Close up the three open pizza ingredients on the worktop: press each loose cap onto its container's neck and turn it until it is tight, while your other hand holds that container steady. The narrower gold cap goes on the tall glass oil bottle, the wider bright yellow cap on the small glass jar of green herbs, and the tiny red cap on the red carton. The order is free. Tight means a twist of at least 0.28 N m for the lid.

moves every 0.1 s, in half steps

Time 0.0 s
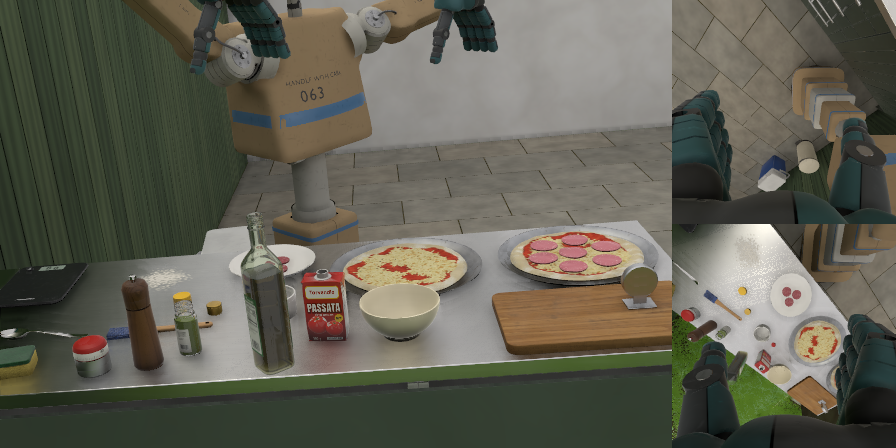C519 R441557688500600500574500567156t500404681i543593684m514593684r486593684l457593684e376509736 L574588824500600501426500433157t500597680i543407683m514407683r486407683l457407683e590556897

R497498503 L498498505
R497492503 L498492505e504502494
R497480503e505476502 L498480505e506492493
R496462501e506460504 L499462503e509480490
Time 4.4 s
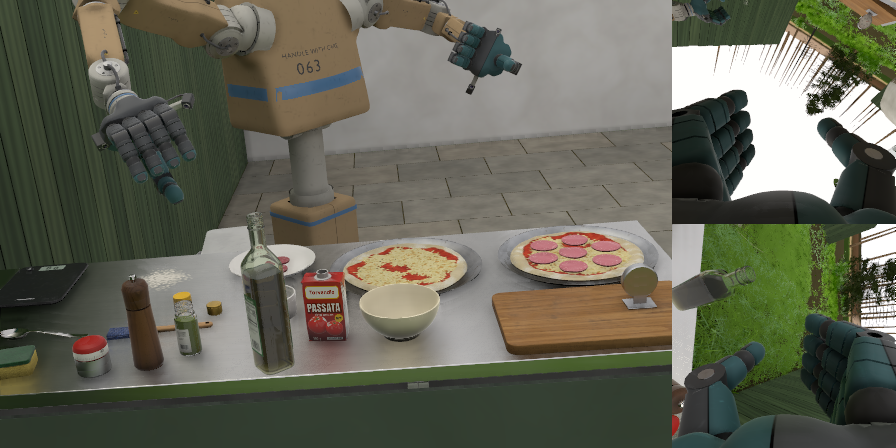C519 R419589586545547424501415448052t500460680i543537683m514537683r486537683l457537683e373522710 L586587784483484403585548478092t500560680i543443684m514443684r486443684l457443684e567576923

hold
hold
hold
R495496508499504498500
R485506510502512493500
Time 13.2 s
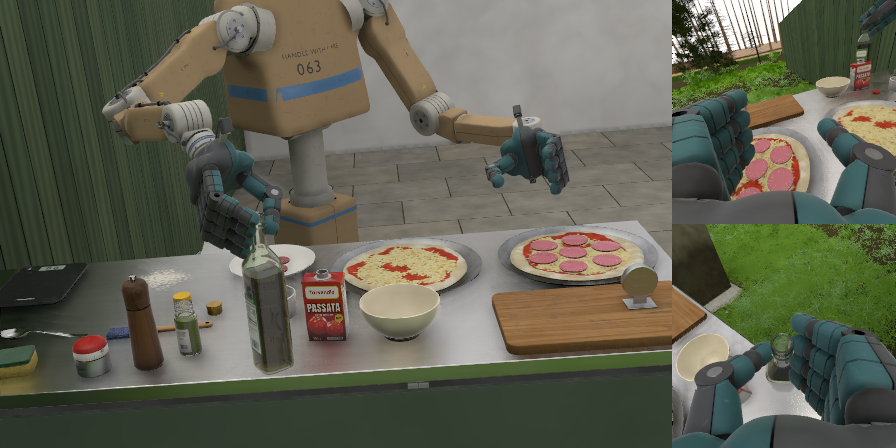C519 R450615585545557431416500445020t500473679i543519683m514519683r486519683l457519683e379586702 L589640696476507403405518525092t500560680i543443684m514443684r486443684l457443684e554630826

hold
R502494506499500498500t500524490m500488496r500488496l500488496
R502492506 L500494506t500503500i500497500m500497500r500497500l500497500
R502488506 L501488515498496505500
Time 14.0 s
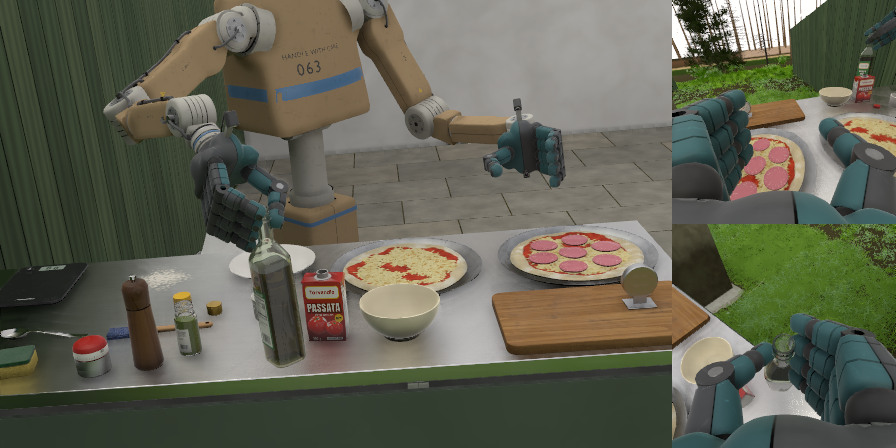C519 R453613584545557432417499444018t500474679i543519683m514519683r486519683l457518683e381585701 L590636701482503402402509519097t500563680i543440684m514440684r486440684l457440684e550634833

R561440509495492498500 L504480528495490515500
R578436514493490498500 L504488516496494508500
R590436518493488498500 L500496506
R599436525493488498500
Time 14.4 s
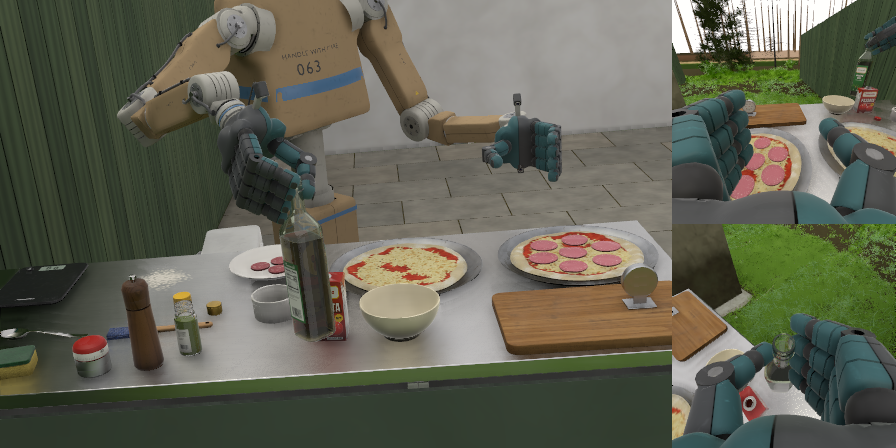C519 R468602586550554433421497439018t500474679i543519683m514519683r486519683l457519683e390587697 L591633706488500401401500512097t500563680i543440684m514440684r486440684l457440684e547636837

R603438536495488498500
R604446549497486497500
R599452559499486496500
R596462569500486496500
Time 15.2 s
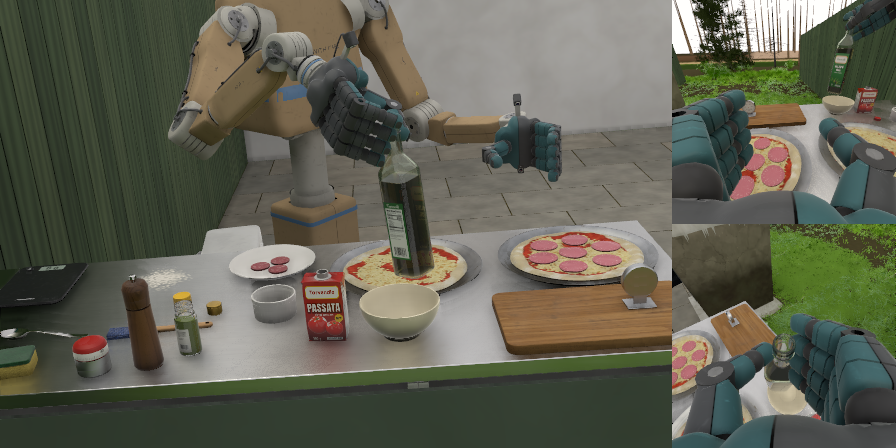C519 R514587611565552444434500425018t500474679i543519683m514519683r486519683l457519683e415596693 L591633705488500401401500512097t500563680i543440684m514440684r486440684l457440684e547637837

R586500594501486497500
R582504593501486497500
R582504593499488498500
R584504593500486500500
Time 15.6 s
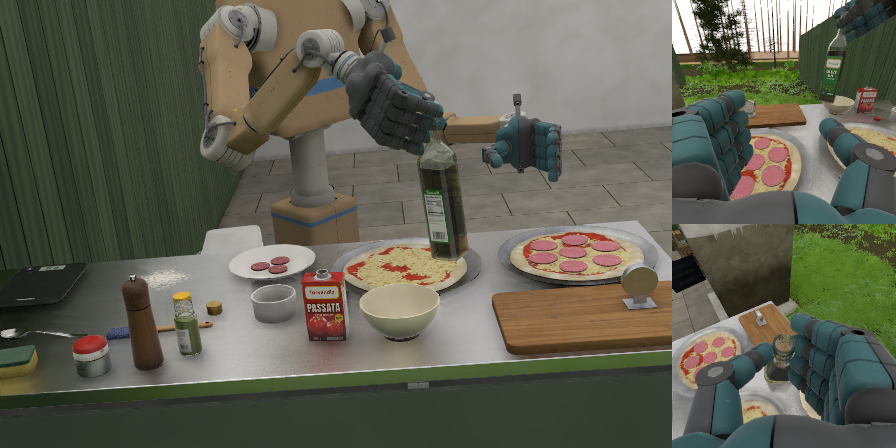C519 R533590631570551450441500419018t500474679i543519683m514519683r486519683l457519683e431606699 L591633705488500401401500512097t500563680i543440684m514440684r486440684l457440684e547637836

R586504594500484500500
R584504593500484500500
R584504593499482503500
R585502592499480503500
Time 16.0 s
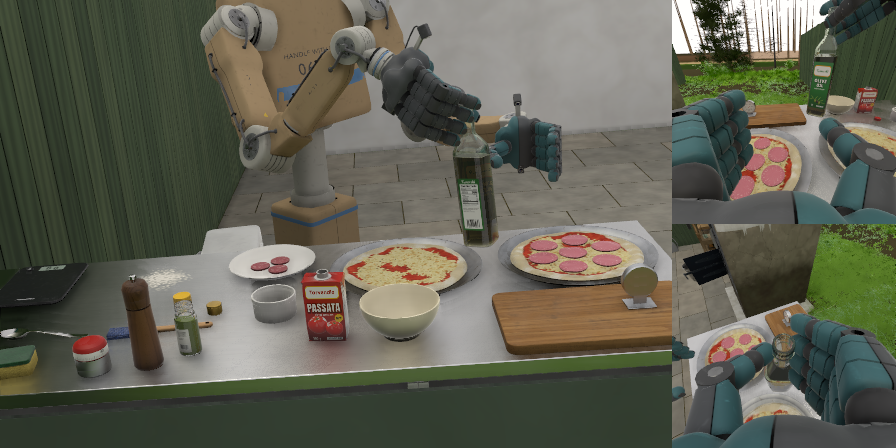C519 R550592648574552457450499413018t500474679i543519683m514519683r486519683l457519683e450614709 L591633705488500401401500512097t500563680i543440684m514440684r486440684l457440684e547637836

R583502591499478503500
R584504593501476504500
R581504591501474504500
R573506586501474502500m500487495r500488495l500489496
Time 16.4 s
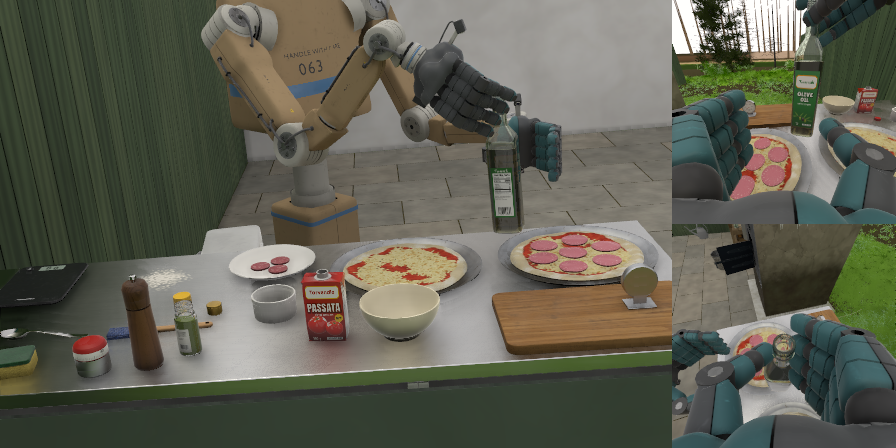C519 R572595670578555472468497405018t500474679i543519683m514519683r486519683l457519683e468615721 L591633705488500401401500512097t500563680i543440684m514440684r486440684l457440684e547637836

R562504575503476501500
R549502563503478501500
R536500551503482501500
R523500534503488501500
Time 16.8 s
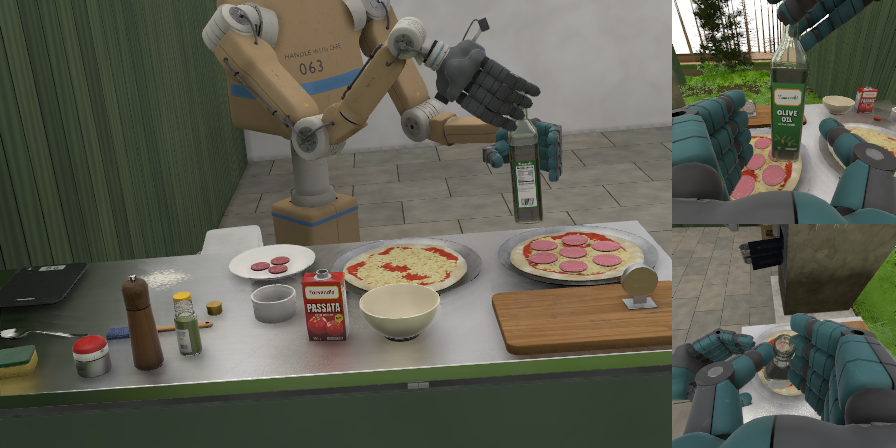C519 R584597684581557485483498401018t500474679i543519683m514519683r486519683l457519683e477614727 L592633706488500401401500512097t500563680i543440684m514440684r486440684l457440684e547637836

R513496523502492499500
R502494512
hold
hold
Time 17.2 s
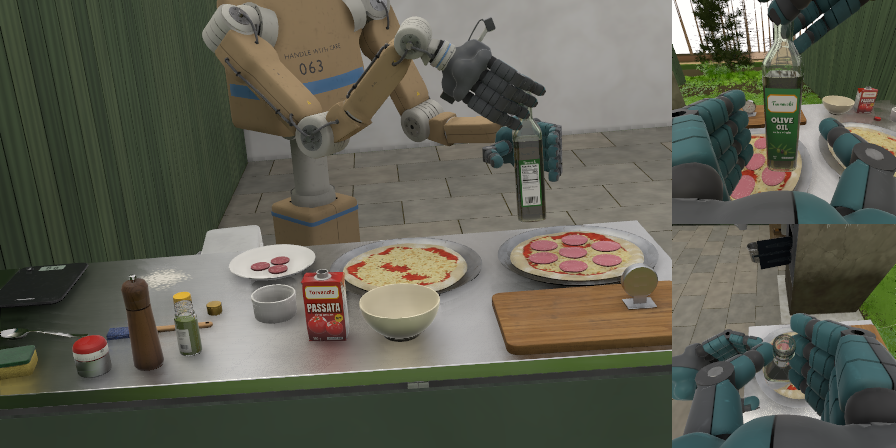C519 R587598688581557488487499401018t500474679i543519683m514519683r486519683l457519683e478613729 L592633706488500401401500512097t500563680i543440684m514440684r486440684l457440684e547637836

hold
hold
R494492500500500500500
R493494498 L494494500
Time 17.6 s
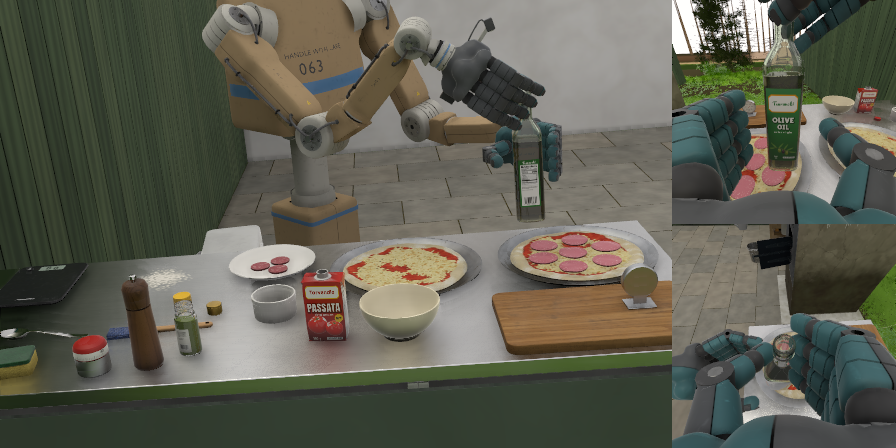C519 R587598687581557488487499401018t500474679i543519683m514519683r486519683l457519683e478613728 L592633706488500401401500512097t500563680i543440684m514440684r486440684l457440684e547637836

L493494498
R494494500 L493496498
hold
hold
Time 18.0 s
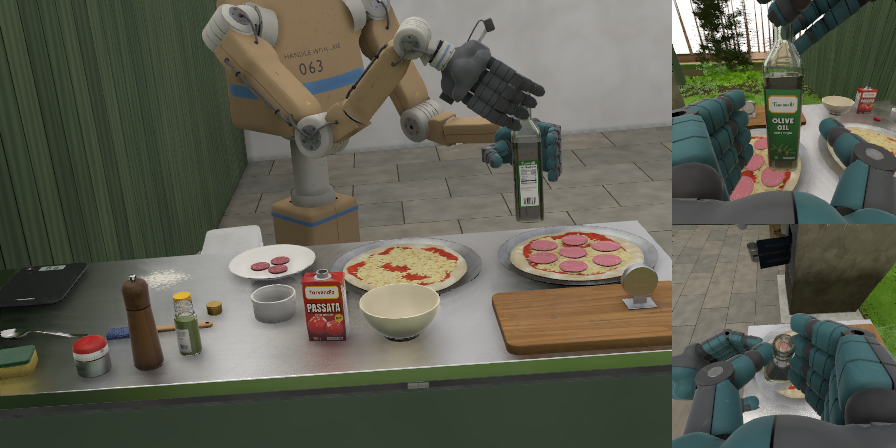C519 R586598687581557488487499401018t500474679i543519683m514519683r486519683l457519683e478613728 L591633705488500401401500512097t500563680i543440684m514440684r486440684l457440684e547637836

Rt500523491 L496496495t500499500i500501500m500501500r500501500l500501500
L494498485t500495500i500505500m500505500r500505500l500505500
L493498470502500499500
L492500460503498497500t500495500i500505500m500505500r500505500l500505500
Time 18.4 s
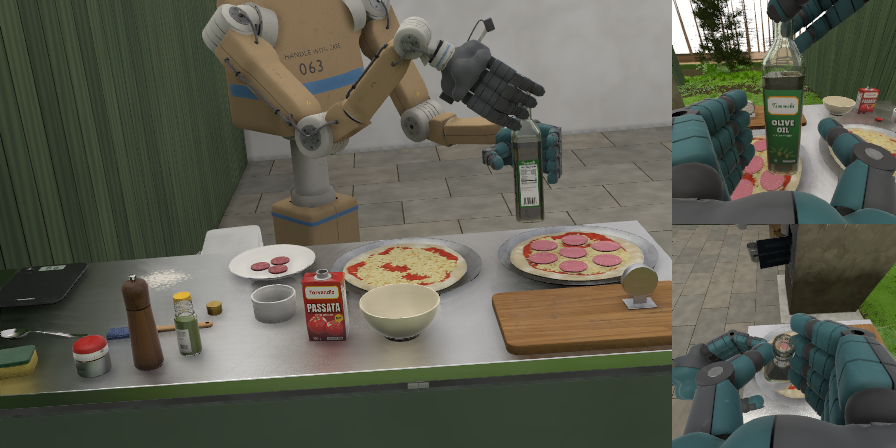C519 R587598687581557488487499401018t500474679i543519683m514519683r486519683l457519683e478613728 L591633702487500401401500513091t500560680i543444684m514444684r486444684l457444684e547636833

L490500457503498497500t500495500i500505500m500505500r500505500l500505500
L491500459503498497500t500495500i500505500m500505500r500505500l500505500
L493498469t500495500i500505500m500505500r500505500l500505500
L493498481t500495500i500505500m500505500r500505500l500505500
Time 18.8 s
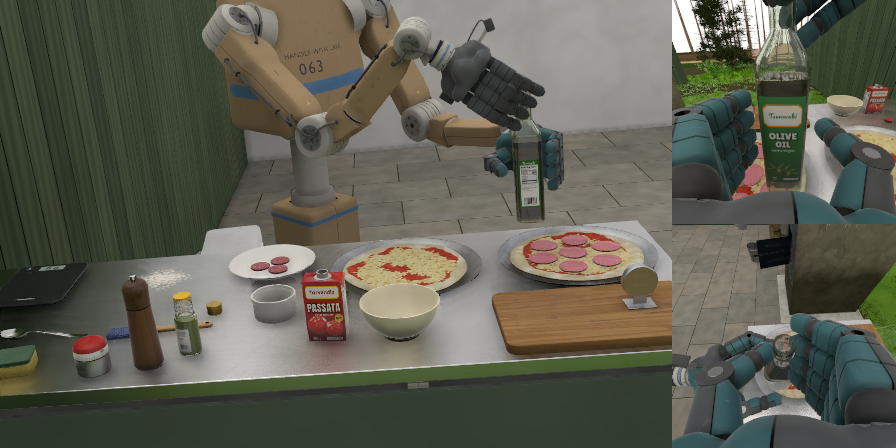C519 R586598687581557488487499401018t500474679i543519683m514519683r486519683l457519683e478613728 L590634693489502401401502511082t500556680i543448684m514448684r486448684l457448684e547634825

L495496493502498499500t500495500i500505500m500505500r500505500l500505500
Lt500495500i500505500m500505500r500505500l500505500
Lt500495500i500505500m500505500r500505500l500505500
Lt500495500i500505500m500505500r500505500l500505500
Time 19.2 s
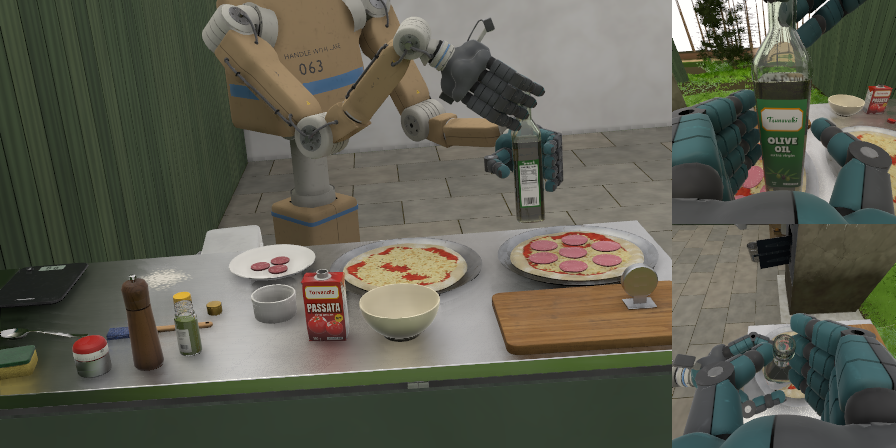C519 R586598687581557488487499401018t500474679i543519683m514519683r486519683l457519683e478613728 L589634691489503401401502511071t500551680i543454684m514454684r486454684l457454684e546633825

Lt500495500i500505500m500505500r500505500l500505500
Lt500495500i500505500m500505500r500505500l500505500
Rt500522492m500486494r500487495 L496496501t500495500i500505500m500505500r500505500l500505500
Lt500495500i500506500m500506500r500506500l500506500
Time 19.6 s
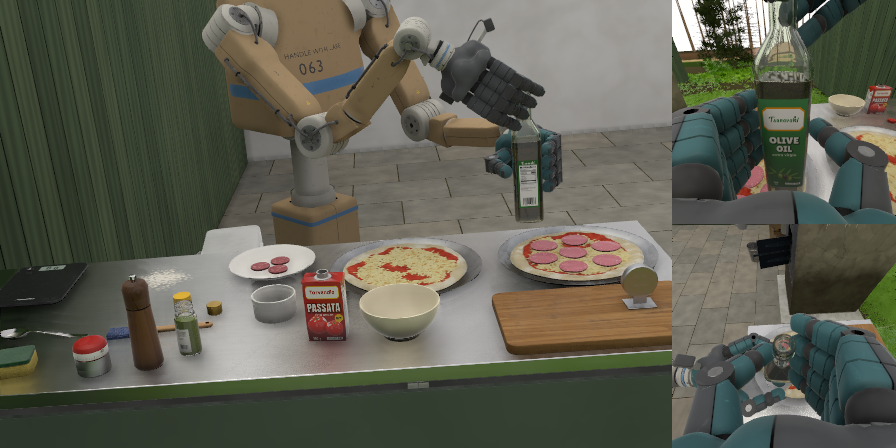C519 R586598687581557488487499401018t500474679i543519683m514519683r486519683l457519683e478613728 L589634691489503401401502511062t500547680i543459684m514459684r486459684l457459684e546633825

Lt500499500i500501500m500506500r500506500l500506500
Lm500500499r500501500l500506500
Ll500506500
Lt500499500
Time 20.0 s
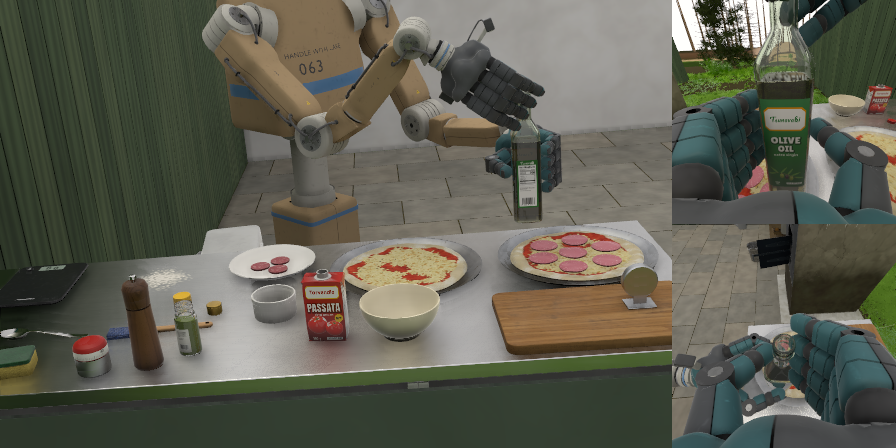C519 R586598687581557488487499401018t500474679i543518683m514518683r486519683l457518683e478613728 L589634691489503401401502511059t500547680i543462684m514462684r486462684l457462684e546633825

hold
hold
hold
hold
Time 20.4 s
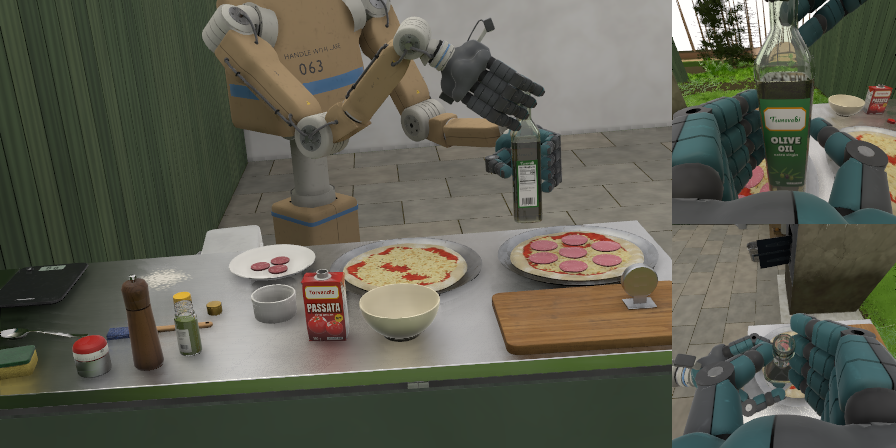C519 R586598687581557488487499401018t500474679i543518683m514518683r486519683l457518683e478613728 L589634691489503401401502511059t500547681i543462684m514462684r486462684l457462684e546633825

Li500501499m500501499r500501499l500501499
Lt500489498i500506499m500506499r500506499l500506499
Lt500478495i500510498m500510498r500510498l500510498
Lt500470492i500514497m500514497r500514497l500514497
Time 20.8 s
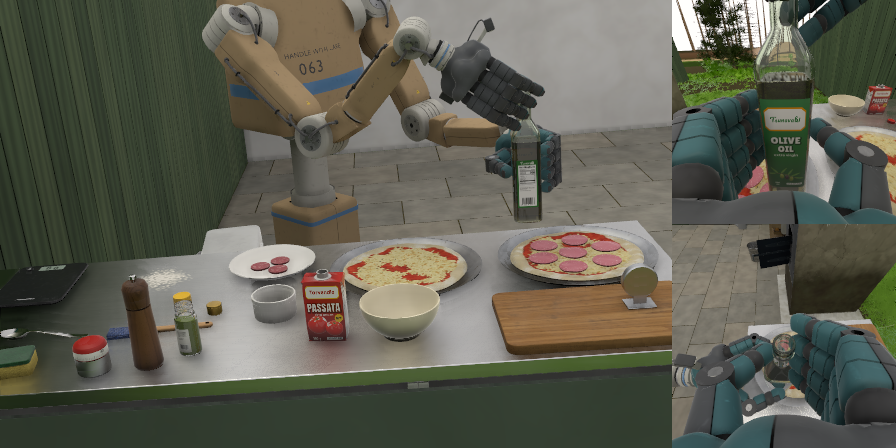C519 R586598687581558488487499401018t500474679i543518683m514518683r486519683l457518683e478613728 L589634691489503401401502511057t500545680i543463684m514463684r486463684l457463684e546633825

R498496501t500517494i500492497m500489495r500491496l500492497
R496494501t500506498i500497499m500496499r500497499l500497499 Li500514497m500514497r500514497l500514497
Rt500499500i500501500m500501500r500501500l500501500
Rt500499500i500502500m500502500r500502500l500502500
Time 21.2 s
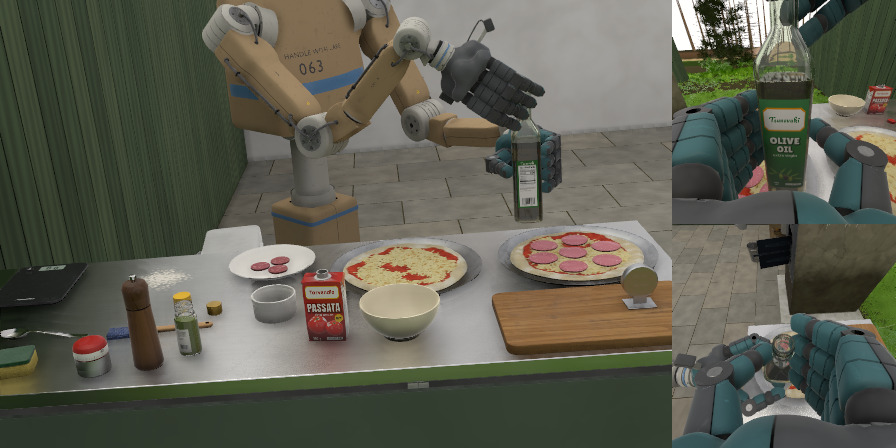C519 R586598687581557488487499401021t500473679i543519683m514519683r486519683l457519683e478613728 L590635691490503401401502510056t500544680i543463684m514463684r486463684l457463684e546633824

Rt500499500i500502500m500502500r500502500l500502500
Rt500498500i500502500m500502500r500502500l500502500
Rt500494500i500507500m500507500r500507500l500507500
Rt500487500i500514500m500514500r500513500l500514500
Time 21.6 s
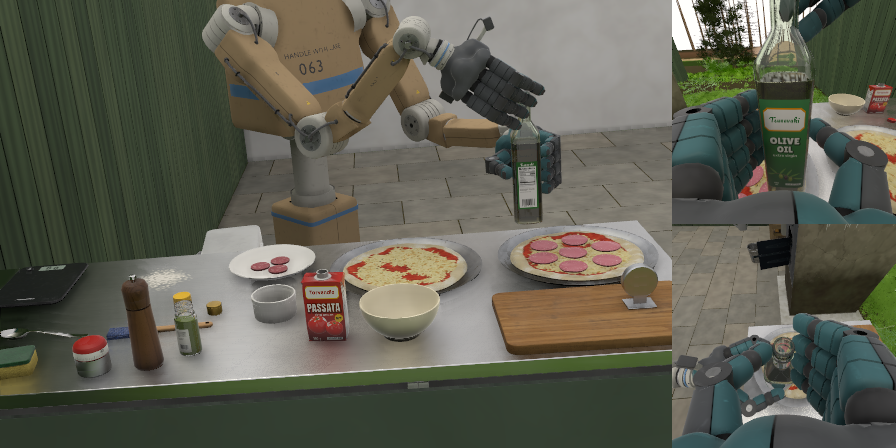C519 R586597687581557488487499401025t500471680i543522684m514522684r486522684l457522684e478613728 L589635692490503401401502511056t500544680i543463684m514463684r486463684l457463684e546633825

R494498502t500486501i500514500m500514500r500516500l500514500
R491496503t500491501i500510500m500510500r500511500l500510500
R484490504t500497501r500505500
R472482504498500501500
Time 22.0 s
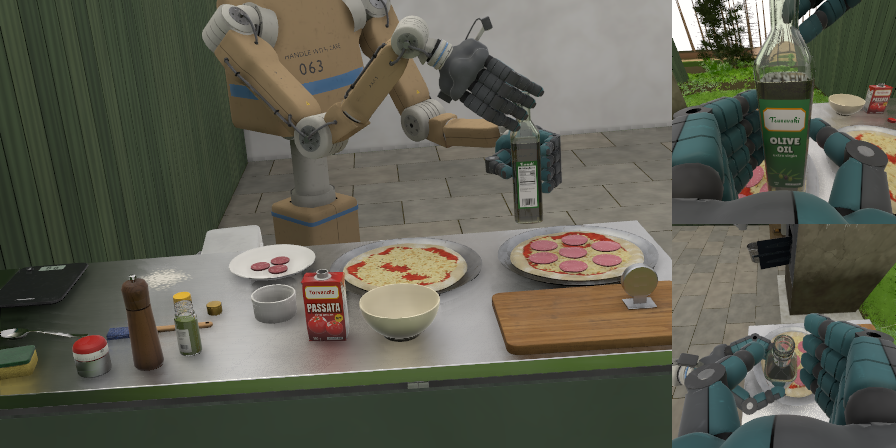C519 R585597687581557488487499401051t500459680i543537684m514537684r486537684l457537684e477613728 L589635691489503401401502511056t500544680i543463684m514463684r486463684l457463684e546633825

R456478503496496501500
R440484499493490505500
R422496491488480509500
R404518478483468513500
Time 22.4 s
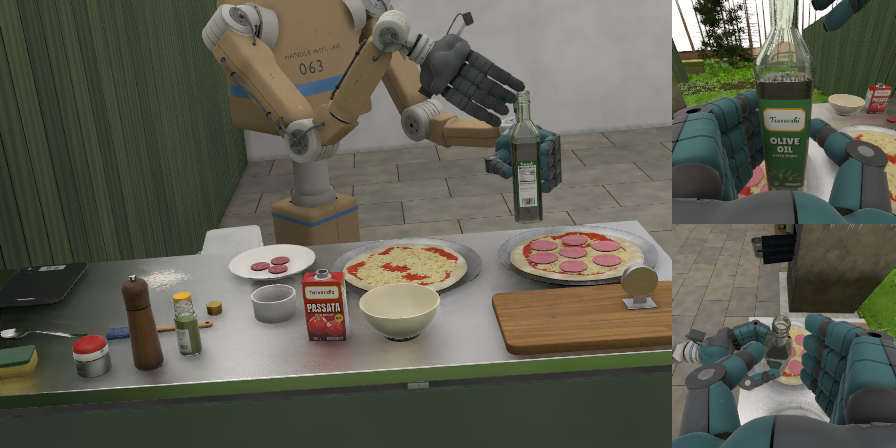C519 R573594687580559491494493400052t500460681i543537684m514537684r486537684l457537684e470615722 L589635692489503401401502511056t500544680i543463684m514463684r486463684l457463684e546633825

R389536471477460517500
R379548466473452519500
R375552468471448519500
R370554467471446519500
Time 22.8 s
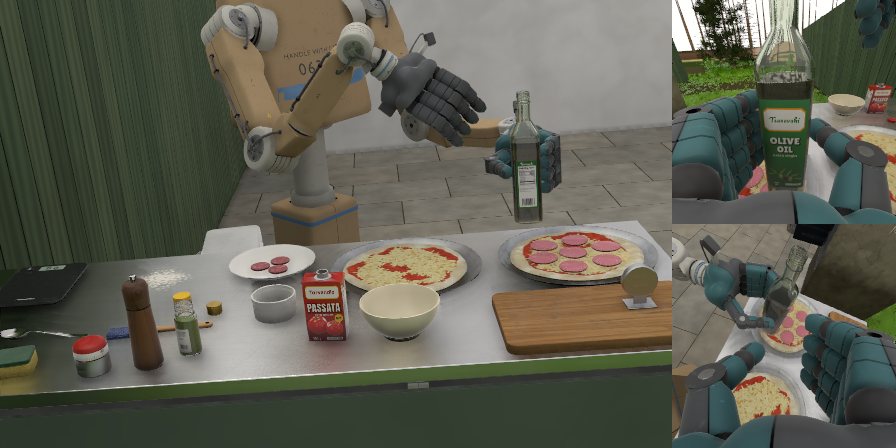C519 R552602681574567502523477406052t500460681i543537684m514537684r486537684l457537684e447614708 L589635691489503401401502511056t500544680i543463684m514463684r486463684l457463684e546633824

R371554469473444519500
R373554468474446516500
R375554468473448514500
R377554467473448514500
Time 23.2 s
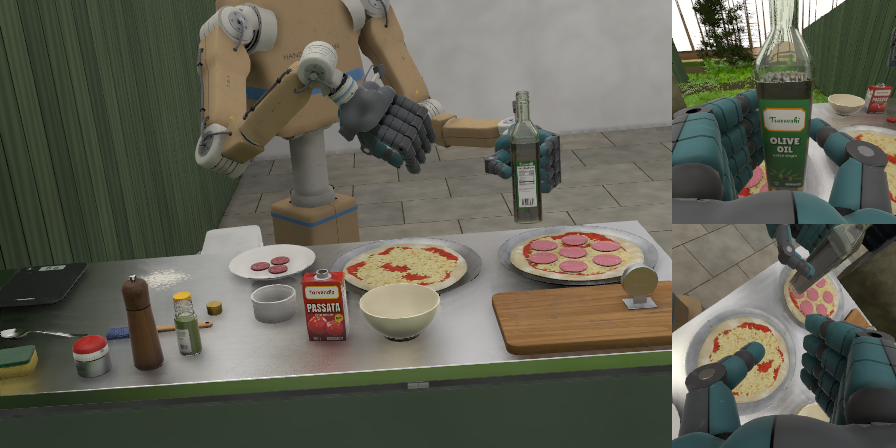C519 R520616673560578515565463433052t500460681i543537684m514537684r486537684l457537684e422610701 L589635691489503401401502511056t500544680i543463684m514463684r486463684l457463684e546633824

R377554467473448514500
R376552465475448514500
R376552465475448514500
R377552467476448515500
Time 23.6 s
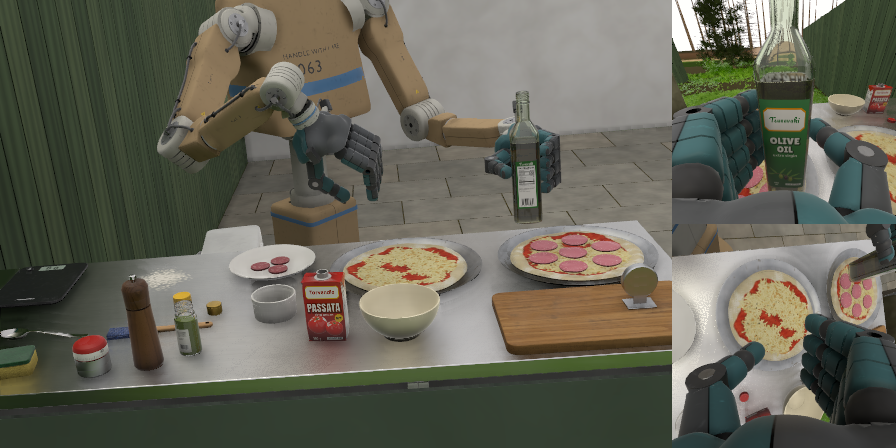C519 R493629665546587520587460472052t500460681i543537684m514537684r486537684l457537684e403604701 L589635691489503401401502511056t500544680i543463684m514463684r486463684l457463684e546633825

R377552469476448515500
R378550471476448515500
R376550471476446515500
R378552471476446515500
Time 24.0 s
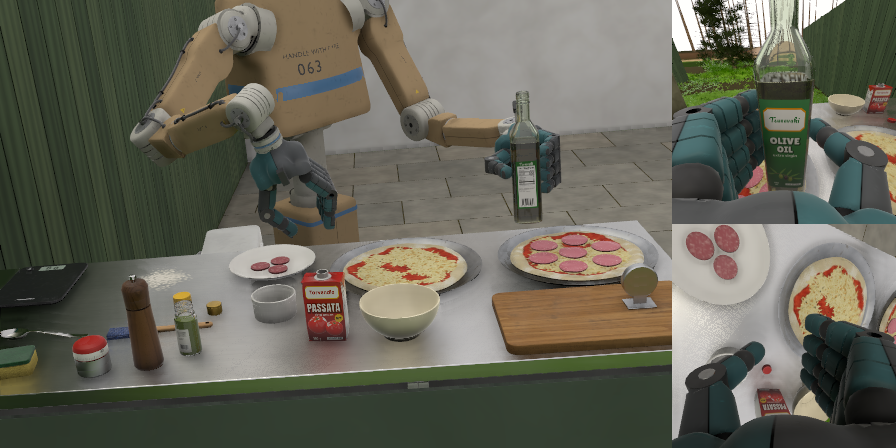C519 R466641657528594519594469516052t500460681i543537684m514537684r486537684l457537684e390599703 L589635691489503401401502511056t500544680i543463684m514463684r486463684l457463684e546633825

R378554471476446515500
R378554471476446515500
R379552473478448515500
R383552473480450516500
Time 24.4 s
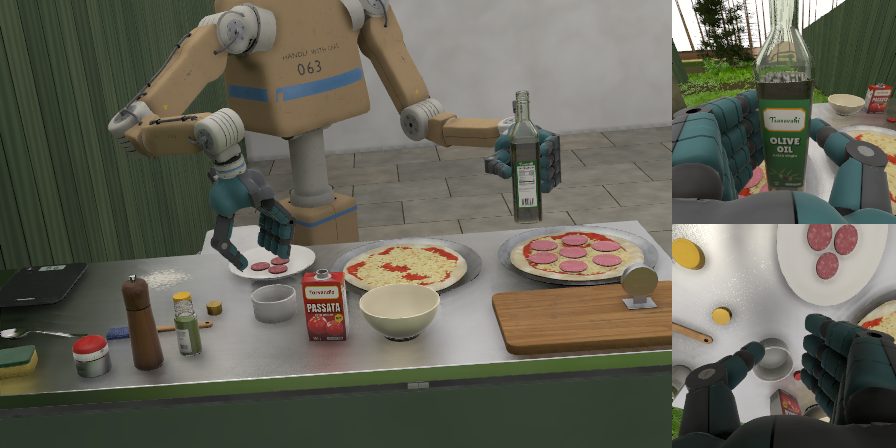C519 R442652651514598511584482552052t500460681i543537684m514537684r486537684l457537684e377595708 L589635691489503401401502511056t500544680i543463684m514463684r486463684l457463684e547633825

R397550475480454516500
R418546481483464513500
R443538489488474509500
R471526496493486505500
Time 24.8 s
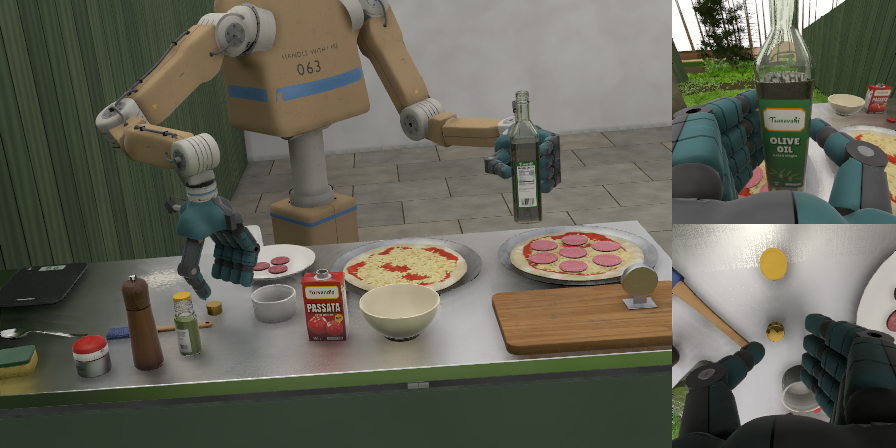C519 R420664645501600501563498578052t500460681i543537684m514537684r486537684l457537684e371594713 L589635691489503401401502511056t500544680i543463684m514463684r486463684l457463684e547633824

R489518500496494501500
R497506503
hold
Ll500515496
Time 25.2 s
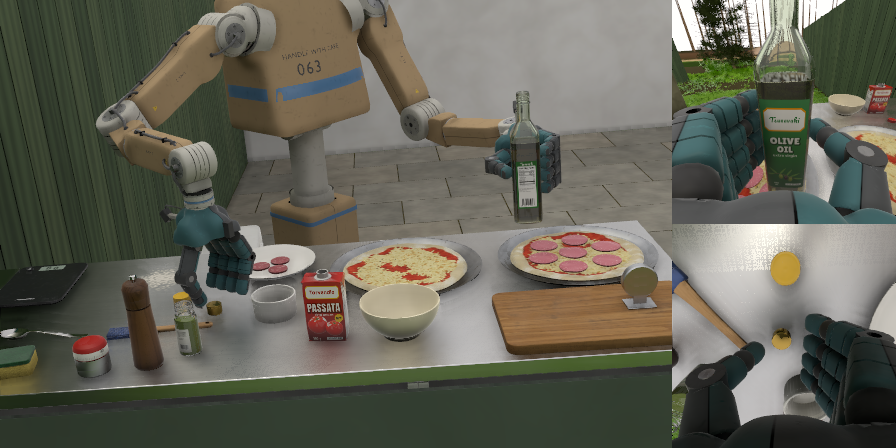C519 R418667644500600500560500580052t500460681i543537684m514537684r486537684l457537684e370595714 L589635691489503401401502511056t500544680i543463684m514463684r486463684l457463684e547633824

hold
hold
hold
R501496504
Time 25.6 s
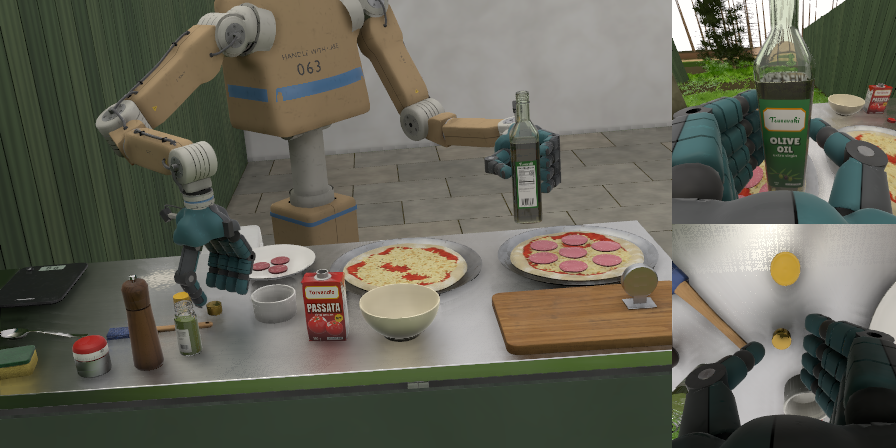C519 R418667644500600500561500580052t500460681i543537684m514537684r486537684l457537684e370595714 L589635691489503401401502511056t500544680i543463684m514463684r486463684l457463684e547633824

R504494505
R502494506
hold
hold
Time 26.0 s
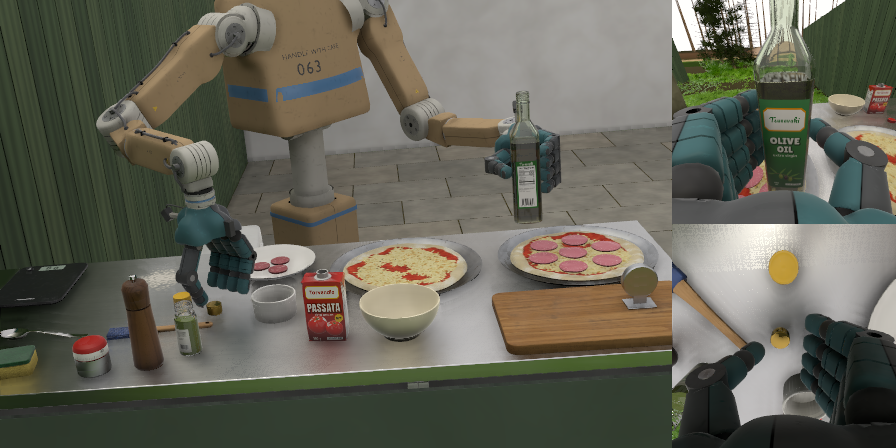C519 R419667645500600500561500580052t500460681i543537684m514537684r486537684l457537684e371595714 L589635691489503401401502511056t500544680i543463684m514463684r486463684l457463684e547633824

Rt500502500i500498500m500498500r500498500l500498500
R499498503i500499500m500499500r500499500l500499500
R498502501t500511497i500496499m500496499r500496499l500496499
R498506501t500504500i500496500m500496500r500496500l500496500
